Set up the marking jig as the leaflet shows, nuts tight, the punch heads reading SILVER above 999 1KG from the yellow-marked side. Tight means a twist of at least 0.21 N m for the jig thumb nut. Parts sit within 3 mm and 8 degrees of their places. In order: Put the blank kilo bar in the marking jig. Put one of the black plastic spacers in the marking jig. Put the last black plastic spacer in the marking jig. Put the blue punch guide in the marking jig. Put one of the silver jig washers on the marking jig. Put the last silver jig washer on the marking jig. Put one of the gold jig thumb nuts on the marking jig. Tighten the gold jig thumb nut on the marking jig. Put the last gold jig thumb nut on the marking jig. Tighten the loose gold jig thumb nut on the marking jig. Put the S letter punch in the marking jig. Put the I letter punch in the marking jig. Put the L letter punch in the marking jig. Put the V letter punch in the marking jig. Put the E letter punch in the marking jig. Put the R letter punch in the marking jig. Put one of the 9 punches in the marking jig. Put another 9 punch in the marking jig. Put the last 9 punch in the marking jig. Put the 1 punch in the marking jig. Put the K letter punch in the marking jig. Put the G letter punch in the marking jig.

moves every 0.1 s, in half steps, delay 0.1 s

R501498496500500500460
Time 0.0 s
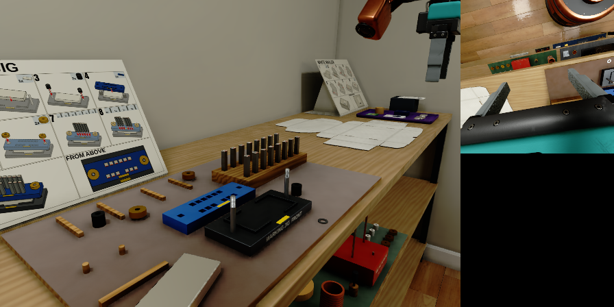C516 R599509409500600500438500421110

R490498488500500500460
R472502475500500500460
R446504457500506500481
R423506439500514500500
R405508424500524498500
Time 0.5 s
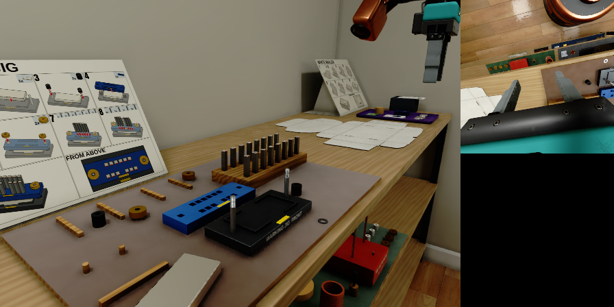C516 R594509405500600500437500422066

R393512413502530498500
R386514406502536498500
R382514404502538500500
R380514403500538500500
R378512405500538500500
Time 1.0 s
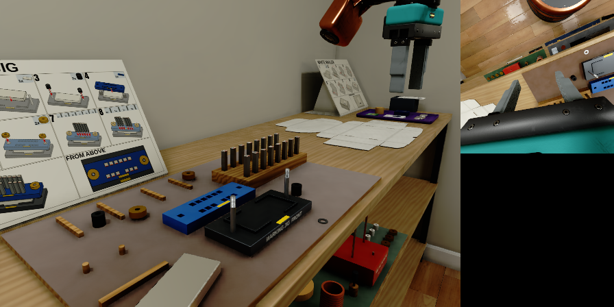C516 R573512389502600500422502437066

R378512405500538500500
R380514403500540500500
R380514403502540500500
R380514403502540500500
R380514405502538500500
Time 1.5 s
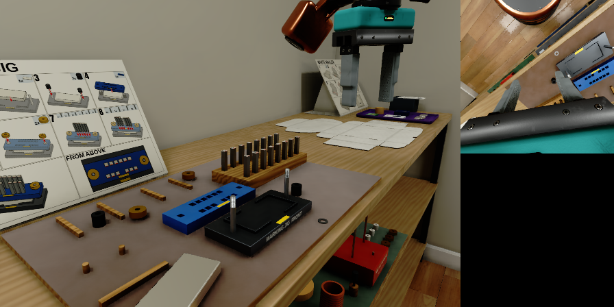C516 R549515370503600501408503460066

R380514405500538500500
R380514405500538500500
R378514403500540500500
R378514403500540500500
R378514403500540500500
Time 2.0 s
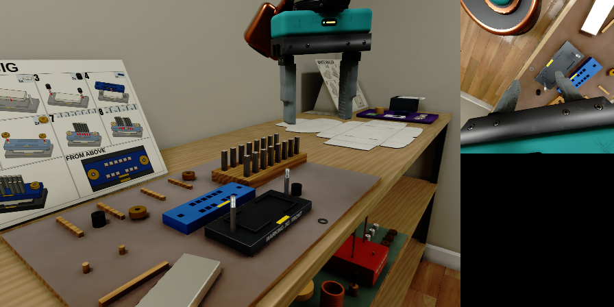C516 R526519352505600501401505485066

R380514405500540500500
R380514405502538500500
R380514405502538500500
R378516405502538500500
R387532412500540500500
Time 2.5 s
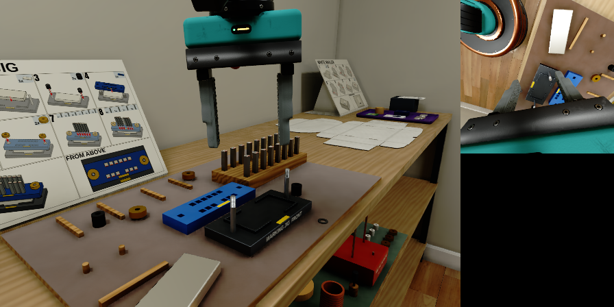C516 R502522334506600501401506512066

R399556423500538500500
R425576441500534500500
R454588462500528500500
R477582480500520500500
R491570492
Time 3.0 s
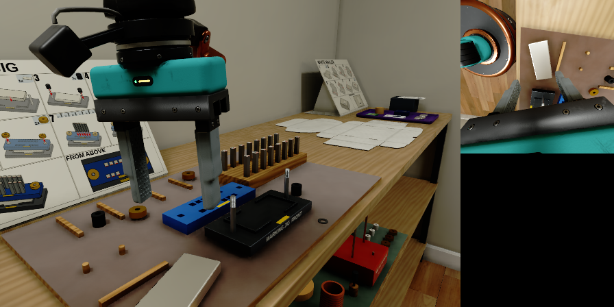C516 R485534321507600501406506535066

R499546496
R500526498
hold
hold
hold
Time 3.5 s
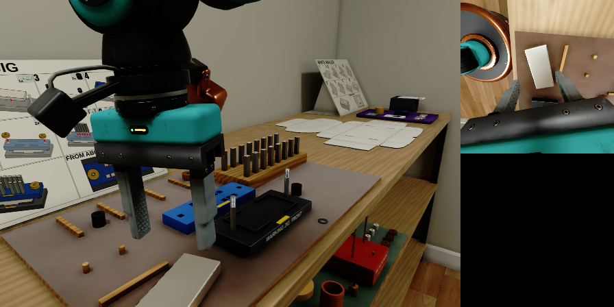C516 R485542321507600501408506538066

hold
hold
hold
R502494498
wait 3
R502502500
R503516505500500502500
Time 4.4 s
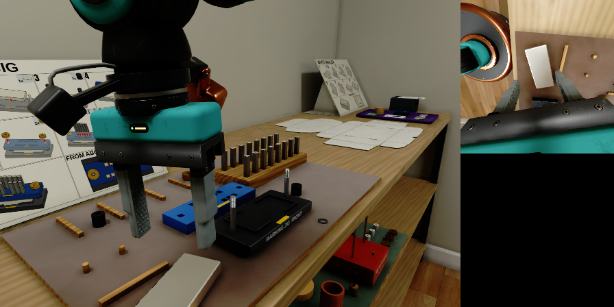C516 R485542321507600501408506538066

R503534509499500504500
R504556511501500508500
R504570513500498510500
R504576511500498510500
R503572509501498508500
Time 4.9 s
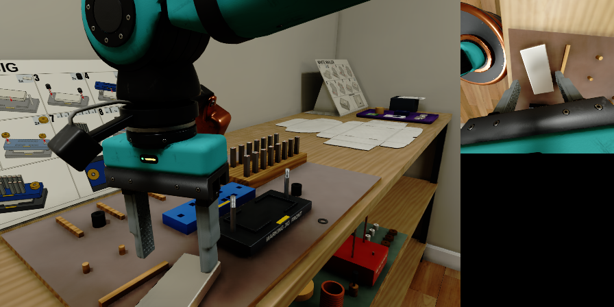C516 R485551322503600500407503537066

R501558504
R500544500
R502526498500500502500
hold
hold
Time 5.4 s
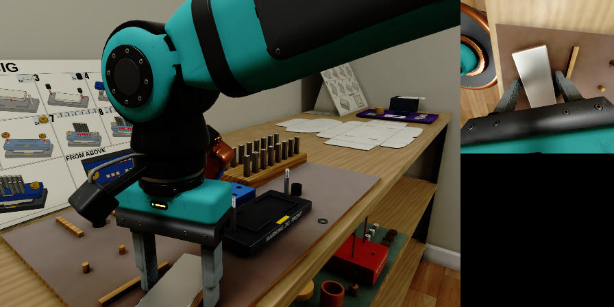C516 R485561323500600500407500537066

hold
hold
R500498500500500500460
R500498500500500500460
R500498500500500500460
R502498500500500500490
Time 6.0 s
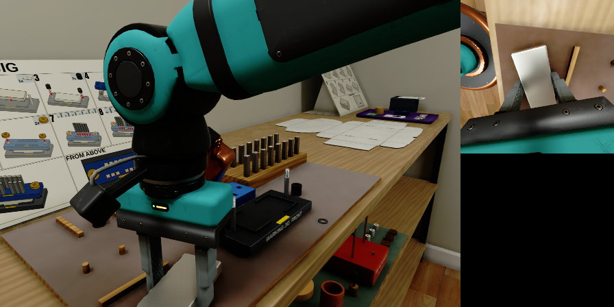C516 R485561323500600500407500537052

R502498500500500500490
R502498500500500500490
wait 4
R502478498
R502454498
R500418498500506500500
R504386503500510500500
R512366516500516500500
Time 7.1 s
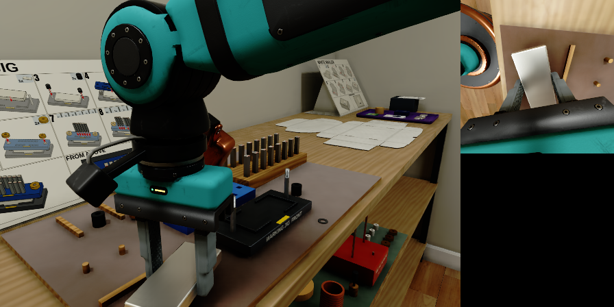C516 R485555323500600500407500538052

R526366537500518500500
R546396568500520500500
R563432596500520500500
R574466616500522500500
R581482623502522500500
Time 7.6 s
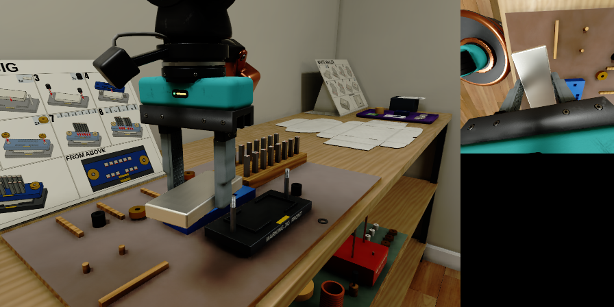C516 R492536334500600500413500549052

R581488623502522500500
R580490617502520500500
R572492605502518500500
R562492589502514498500
R549492571502512498500
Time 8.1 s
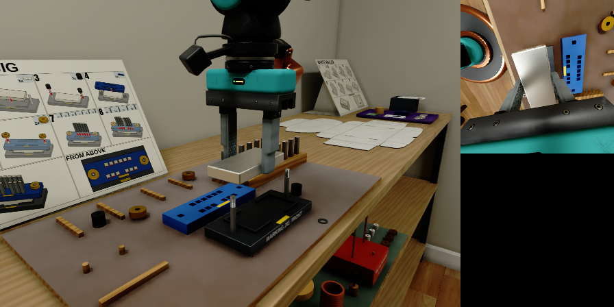C516 R507535356500600500420500561052

R536492553
R523492532
R512492516500502500500
hold
hold
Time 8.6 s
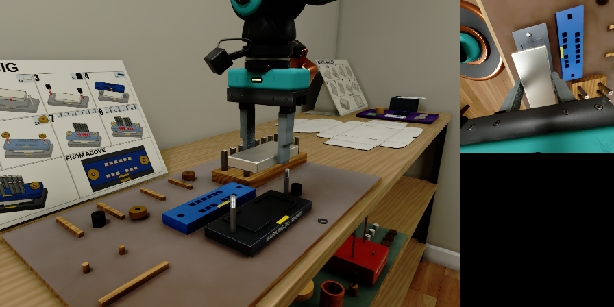C516 R512535365500600500423500564052

hold
R501508496
R499526494
R499550494
R499564496
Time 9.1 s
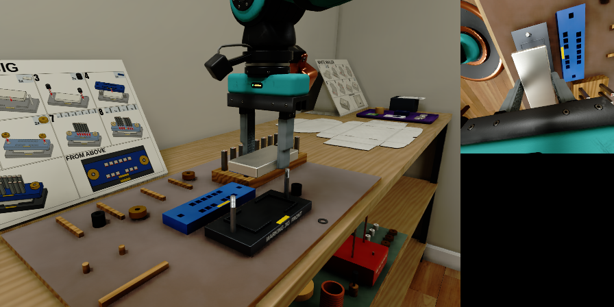C516 R512538365500600500423500564052

R500570498
R500566498
R502552498
R502538498
R502520498
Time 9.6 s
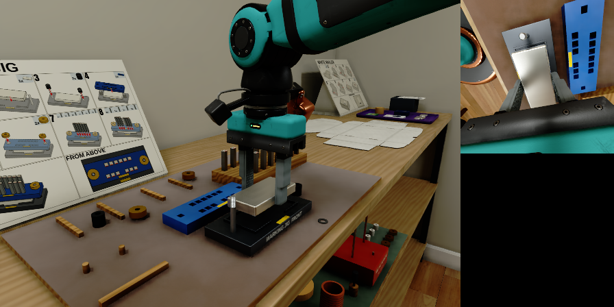C516 R512552365500600500423500564052

hold
hold
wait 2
R500494498
R500498498
R500500498
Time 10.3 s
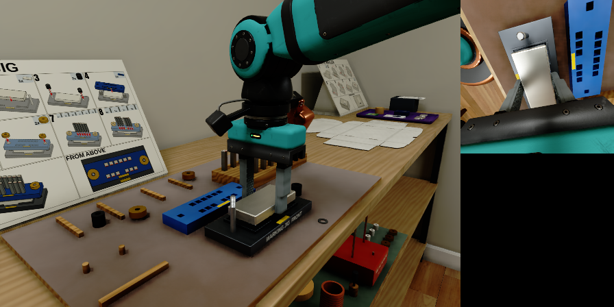C516 R512554365500600500423500564052

R500502498
R500502498
R500502498
R500502498
hold
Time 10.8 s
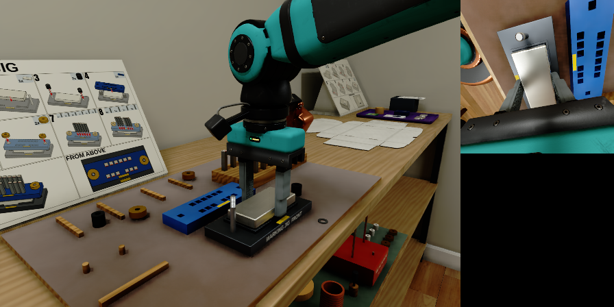C516 R512555365501600500423501564052

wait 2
R500498500
R498498502
R497496504
R495496503502498502500
hold
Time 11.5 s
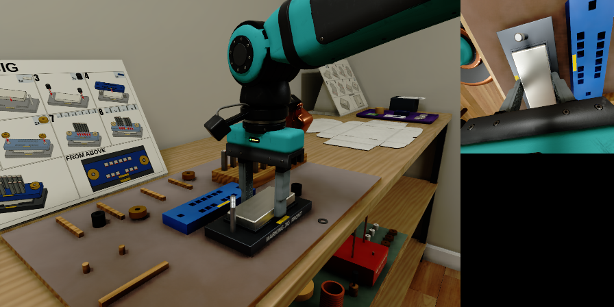C516 R512556365501600500423501564052

R498490502
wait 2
R500494500
R502498498
hold
R502498498
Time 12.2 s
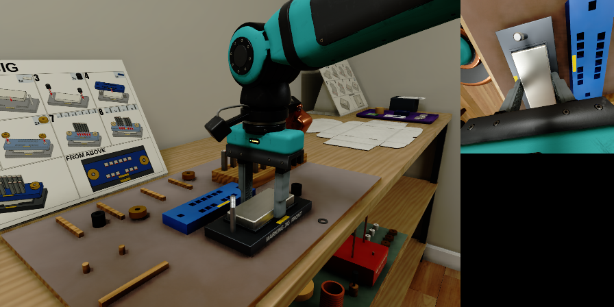C516 R512556365500600500423500563052

hold
hold
R500492498500500500500
hold
hold
hold
R502498498500500500510
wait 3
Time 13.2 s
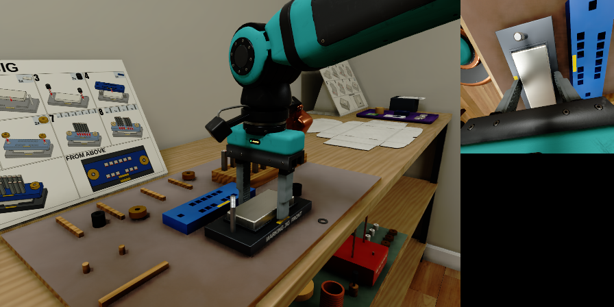C516 R512556365500600500423500563062

hold
hold
R500478498
R500454498
R502416498
R507394505
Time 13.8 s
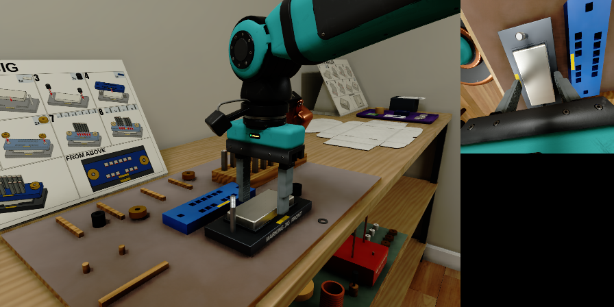C516 R512553365500600500423500564062

R525394532
R546412564
R568444594
R581474613
R584506615
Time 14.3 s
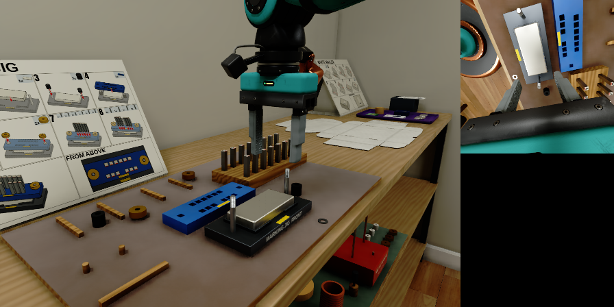C516 R518536375500600500423500564062

R579532608
R560560581
R539576549
R519576521
R507562505
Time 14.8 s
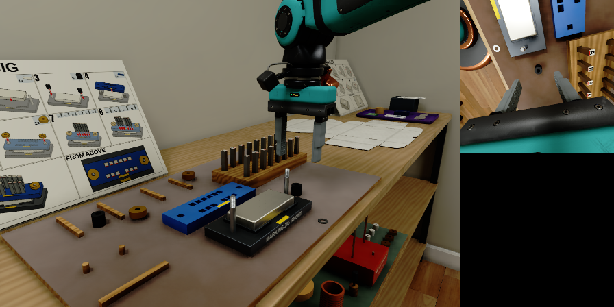C516 R531545392500600499423500564062

R502538500
R500520498502502500500
hold
hold
hold
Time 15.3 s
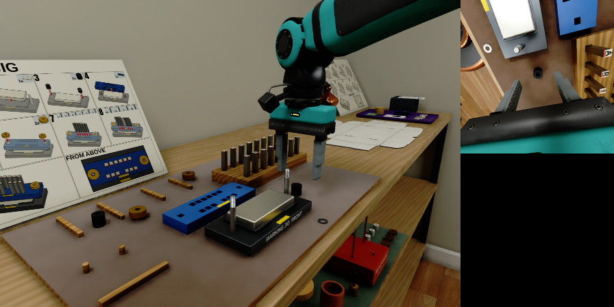C516 R531551393500600500423500564062

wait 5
R498516498500500500470
R498534498
R498546498
R498544498
R500528498
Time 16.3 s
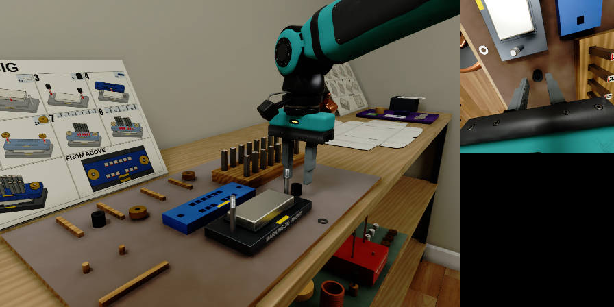C516 R531556393500600500423500564032

R500514498
hold
hold
hold
R500498498500500500468
hold
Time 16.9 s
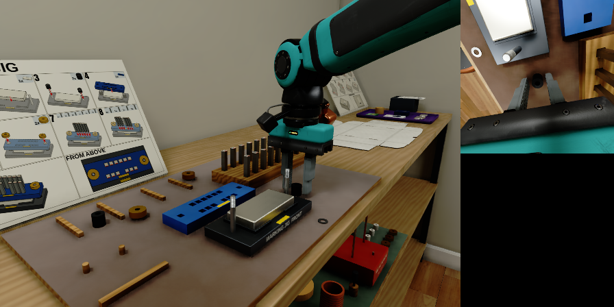C516 R531559393500600500423500564032

hold
hold
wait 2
R500478498
R500456498
R500426498
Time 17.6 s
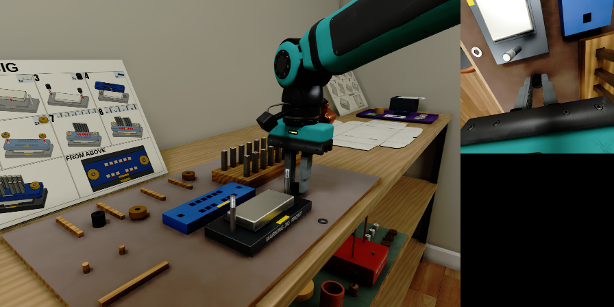C516 R531559393500600500423500564018

R501404496
R496386489
R490380476
R476402449
R465434427
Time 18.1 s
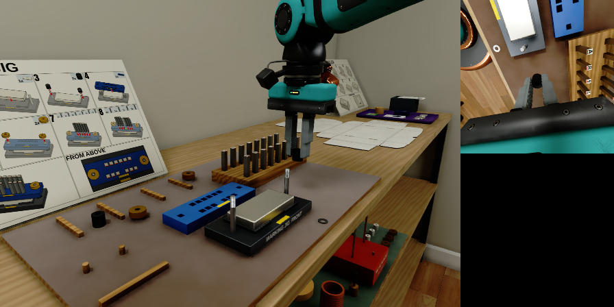C516 R530539391500600500423500564018

R462478423500498500500
R466512434
R479532456
R488538476
R498528489
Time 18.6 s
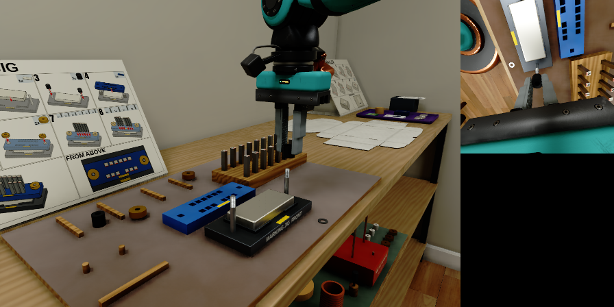C516 R524537379500600500423500564018

hold
hold
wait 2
R500502500
R498506500
R498510500
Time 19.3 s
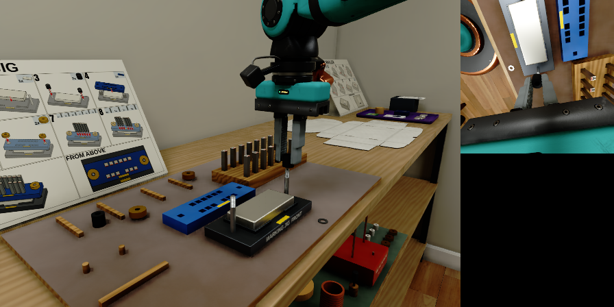C516 R523540379500600500423500564018

R500514500
R500516498
R500520498
R500522498
R500524498
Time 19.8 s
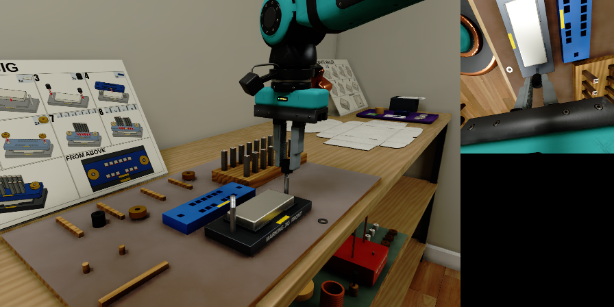C516 R523543379500600500423500564018

R500530498
R500536498
R500542498
R500544498
R500536498
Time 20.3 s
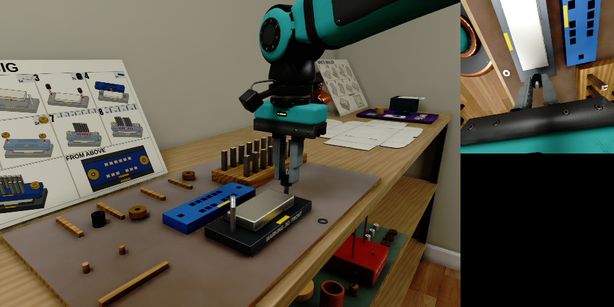C516 R523550379500600500423500564018

R500526498
hold
hold
hold
hold
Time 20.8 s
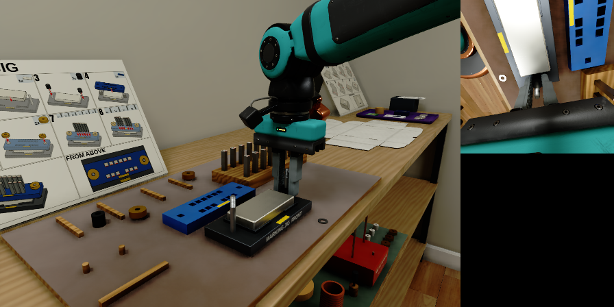C516 R523555379500600500423500564018

R500498498500500500514
hold
hold
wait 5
R502478498
R500454498
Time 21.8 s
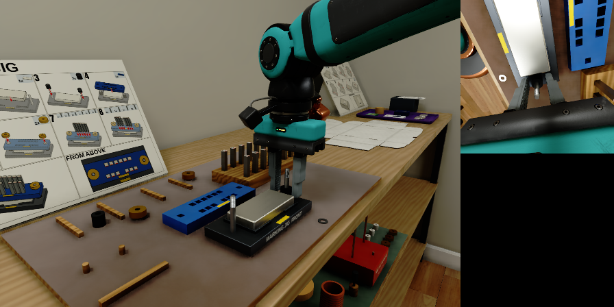C516 R523555379500600500423500564032

R500420498
R493398495
R461400490
R424418481
R387450475
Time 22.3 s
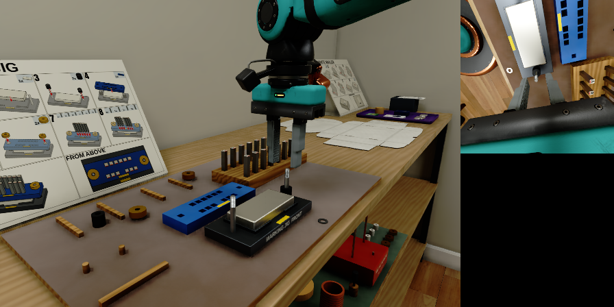C516 R521540378500600500423500564032

R367476472
R357490468
R355496468
R353498468
R353500468
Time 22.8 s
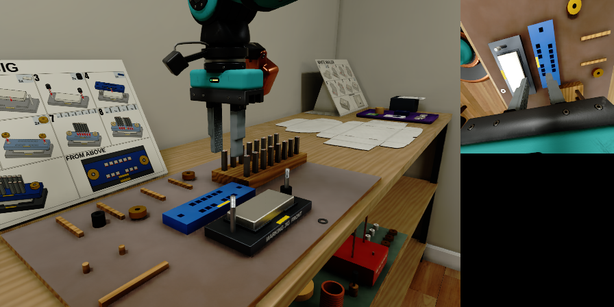C516 R495535373501600500423500564032

R353500470
R353500470
R353500468
R355502468
R365520470
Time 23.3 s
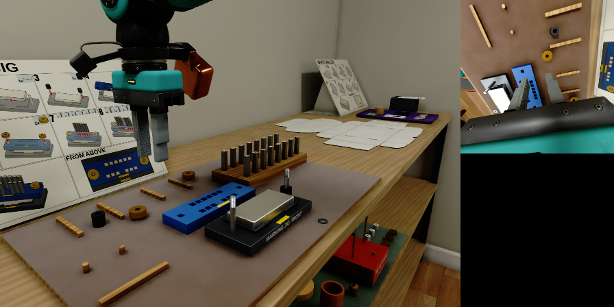C516 R466535368501600500423500564032

R381540474
R416562482
R449574490
R481572495
R494558497
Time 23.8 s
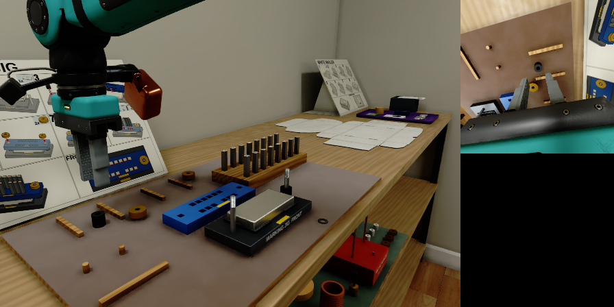C516 R447545364501600500423501564032

R500536500
hold
R502504500
hold
hold
hold
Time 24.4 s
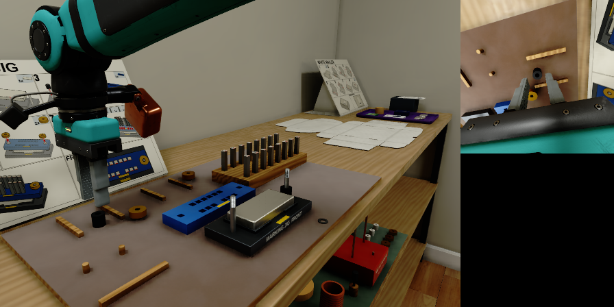C516 R446551364500600500423500564032

hold
hold
R502498500
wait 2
R502516500
R502534498
R502546498
R502544498
R502528500
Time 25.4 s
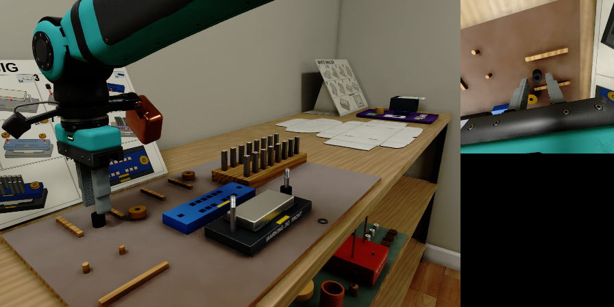C516 R446555364500600500423500564032

hold
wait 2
R502498498
hold
R502498498500500500468
hold
